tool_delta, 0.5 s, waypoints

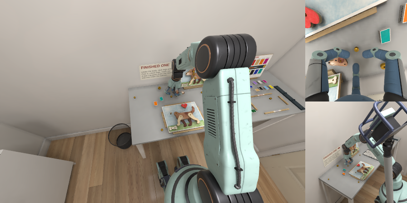R 152 619 520, 0 100 0, -77 0 64, 34, tips 0 -25 132, 22 12 133, -22 12 132. Base. Camera 665, 0 81 58, 100 0 0

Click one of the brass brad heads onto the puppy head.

R500502525500500500489t500506500i495497499m504498500 B500500500
